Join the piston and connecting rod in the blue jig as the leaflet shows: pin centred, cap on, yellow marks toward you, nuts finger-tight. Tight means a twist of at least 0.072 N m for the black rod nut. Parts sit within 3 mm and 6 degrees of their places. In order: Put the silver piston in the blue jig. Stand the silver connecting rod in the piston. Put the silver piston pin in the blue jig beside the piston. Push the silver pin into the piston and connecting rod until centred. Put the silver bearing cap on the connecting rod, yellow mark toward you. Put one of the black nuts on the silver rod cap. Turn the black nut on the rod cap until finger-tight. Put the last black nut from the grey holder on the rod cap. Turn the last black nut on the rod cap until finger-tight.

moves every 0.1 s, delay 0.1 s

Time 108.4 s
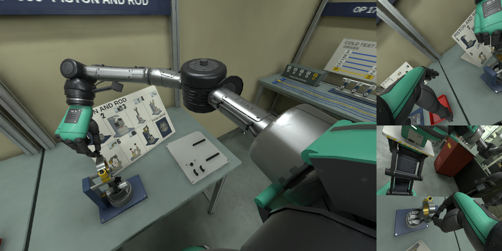C541 R432587318502600500494500400001t516536624i516558625m507545563r490543556l478542551e509535323 L391570274500600500554500416096t515512623i521394624m504394625r487393622l472396602e385540172

R500505500
R500504500
R501504500
R501502500500502500500
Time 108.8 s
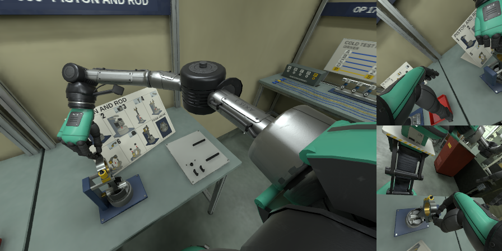C541 R432589318502600500494500400001t516536624i516558625m507545563r490543556l478542551e509537323 L391570274500600500554500416096t515512623i521394624m504394625r487393622l472396602e385540172

R501501499500509500500
R501501499500519500500e521495510
R501501500500533500500
R501500500501545500500
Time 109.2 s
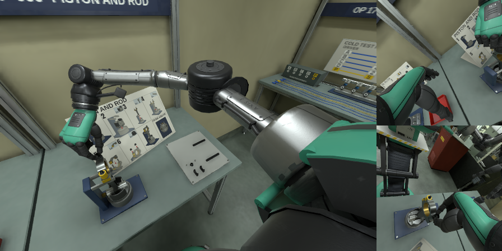C541 R432590318502600500477501403001t515536624i517558625m507545563r490543556l478542551e513537325 L391571274500600500554500416096t515512623i521394624m504394625r487393622l472396602e385541172

R501501500500552500500e548487516
R501500499500554501500
R500500500500553501500e536469504 Le500502500
R499500499500551501500e522455496
